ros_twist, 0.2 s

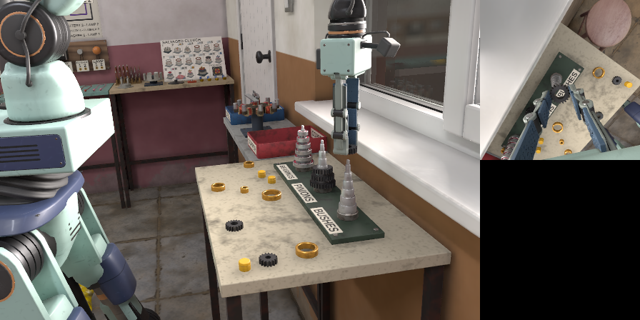R 572 -15 974, 0 0 -100, -55 -84 0, 38. Base. Camera 386 -831 1206, -1 95 -30, 100 -1 -6

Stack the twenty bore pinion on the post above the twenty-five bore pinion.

twist: {linear: {x: -0.020, y: 0.162, z: 0.015}, angular: {x: -0.01, y: -0.02, z: 0.74}}
gripper: {position: 0.026}
cmd_vel: {linear: {x: 0.000, y: 0.000}, angular: {z: 0.00}}
